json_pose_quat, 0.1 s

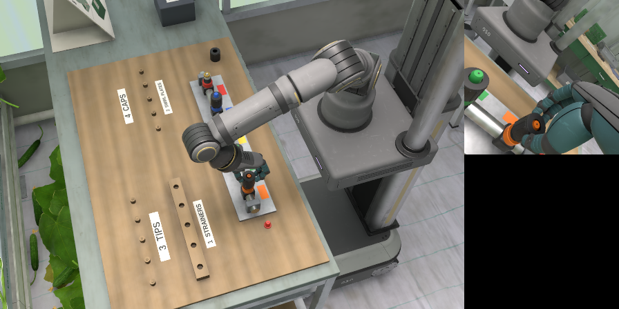R 393 168 112, -1 0 -100, -100 7 1, 23, tips 13 21 105, 20 57 105, 5 56 105. Base. Camera 626 767 1135, -17 -54 -82, -95 30 0
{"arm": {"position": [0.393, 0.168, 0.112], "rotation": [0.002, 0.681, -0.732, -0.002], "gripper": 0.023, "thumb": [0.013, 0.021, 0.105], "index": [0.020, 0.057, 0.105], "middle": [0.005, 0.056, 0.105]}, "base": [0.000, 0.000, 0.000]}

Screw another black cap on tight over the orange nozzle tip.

{"arm": {"position": [0.393, 0.167, 0.110], "gripper": 0.008, "thumb": [0.014, 0.032, 0.102], "index": [0.019, 0.051, 0.103], "middle": [0.005, 0.049, 0.104]}}
